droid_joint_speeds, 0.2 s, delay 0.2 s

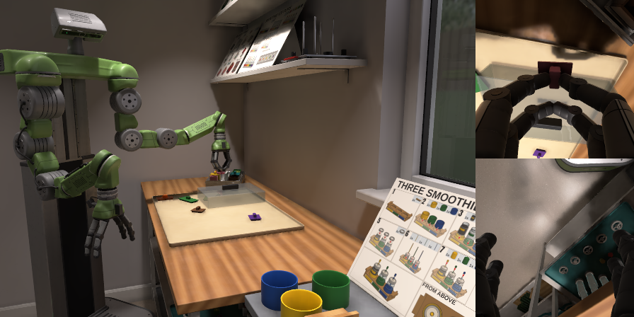R joints 6 -27 52 90 115 154 19, 399 -228 38, 0 0 -100, 0 100 0, 126, tips 18 -74 147, 18 74 147, -18 74 147, -18 -74 147. L joints 62 1 75 35 130 149 -64, 340 582 130, 14 -13 -98, 59 81 -3, 6, tips 18 10 146, 18 -12 146, -18 -6 143, -18 4 143. Torso joints 653. Base. Camera 1258 -1013 480, -45 88 -16, 89 46 -1

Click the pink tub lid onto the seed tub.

[0.00, 0.00, 0.00, 0.00, 0.00, 0.00, 0.00, 0.00, 0.000, 0.000, 0.000, 0.000, 0.000, 0.000, 0.000, 0.000, 0.000, 0.000, 0.000, 0.000, 0.28, 0.43, -0.09, -0.57, -0.02, -0.11, -0.96, 1.00, 0.000, 0.000, 0.000, 0.000, 0.000, 0.000, 0.000, 0.000, 0.000, 0.000, 0.000, 0.000, 0.000, 0.000, 0.000, 0.00]
